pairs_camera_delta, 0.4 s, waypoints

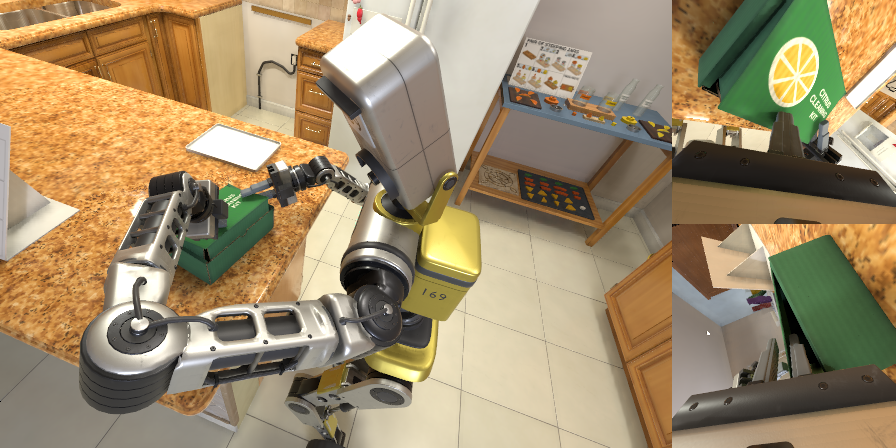R -228 -69 851, -91 36 -21, 13 72 68, 17. L -260 -4 747, 3 23 97, -7 -97 23, 0. Base. Camera 677, 13 -71 -69

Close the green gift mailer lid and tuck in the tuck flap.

R: position x=+11 y=-9 z=+9 rotation rx=-0.7 ry=-3.8 rz=-2.4 grip=-1 | L: position x=+0 y=+1 z=+1 rotation rx=+0.0 ry=-0.1 rz=+0.0 | base forward=+0 left=+0 turn_left=+0.0
